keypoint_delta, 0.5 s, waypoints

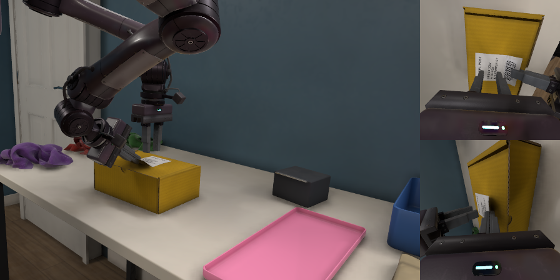R -185 221 821, 47 57 67, -33 82 -47, 0. L -151 201 877, -1 100 -1, -58 -1 -81, 28. Base. Camera 330, 1 19 98, 100 -6 0

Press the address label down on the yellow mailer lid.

R499500500500500500500500500 L501531498501500500501500500 B500500500
